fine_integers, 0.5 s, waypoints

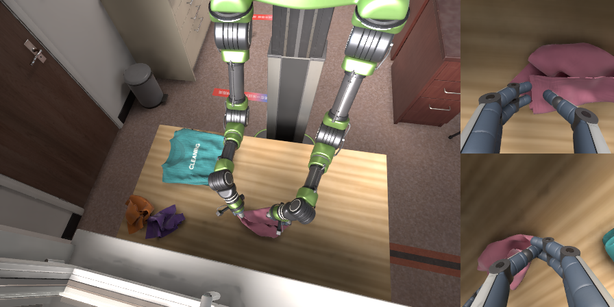R 586 -148 873, 6 0 -100, -63 -77 -4, 0, tips 0 -1 143, 12 -1 145, -12 4 147. L 575 35 833, 0 0 -100, -4 -100 0, 18, tips 0 18 146, 12 -17 147, -12 -17 147. Base. Camera 840 14 2022, -41 -20 -89, -22 97 -11
58647,-14835,87283,-29353,10482,-820,0,0,-89,14335,1151,-145,14481,-1152,399,14677,57510,3536,83250,31391,-565,-33,1758,0,1781,14560,1152,-1690,14683,-1152,-1684,14680,0,0,0

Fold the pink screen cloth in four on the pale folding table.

58674,-14849,87274,-29356,10483,-820,0,0,2475,12551,1151,-2121,13228,-1151,-2039,13236,57917,2662,81298,31362,1419,-2,1787,0,1862,14547,1152,-1726,14712,-1151,-1721,14709,0,-16,2
